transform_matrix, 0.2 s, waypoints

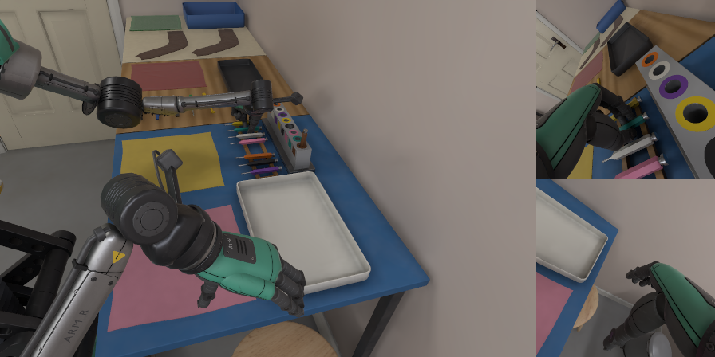R 516 -210 930, 0 0 -100, 100 0 0, 96, tips 15 -12 123, 21 106 124, 4 106 125, -13 107 122, -28 104 102. L 603 417 802, -7 19 -98, 10 -97 -20, 10, tips 15 -33 125, 24 -58 126, 6 -58 126, -10 -41 66, -22 -39 60. Base. Camera 478 -461 1349, 16 75 -64, 98 -17 5
right matrix: 0.000 1.000 -0.001 0.516 1.000 0.000 0.001 -0.210 0.001 -0.001 -1.000 0.930; gripper: 0.096; thumb: 0.015 -0.012 0.123; index: 0.021 0.106 0.124; middle: 0.004 0.106 0.125; ring: -0.013 0.107 0.122; little: -0.028 0.104 0.102
left matrix: 0.992 0.103 -0.072 0.603 0.115 -0.975 0.192 0.417 -0.050 -0.198 -0.979 0.802; gripper: 0.010; thumb: 0.015 -0.033 0.125; index: 0.024 -0.058 0.126; middle: 0.006 -0.058 0.126; ring: -0.010 -0.041 0.066; little: -0.022 -0.039 0.060
base: 0.000 0.000 0.000

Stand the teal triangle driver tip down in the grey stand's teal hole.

left matrix: 0.992 0.102 -0.072 0.603 0.115 -0.975 0.191 0.417 -0.050 -0.198 -0.979 0.805; gripper: 0.000; thumb: 0.016 -0.041 0.122; index: 0.023 -0.054 0.124; middle: 0.006 -0.057 0.124; ring: -0.010 -0.041 0.063; little: -0.021 -0.039 0.058
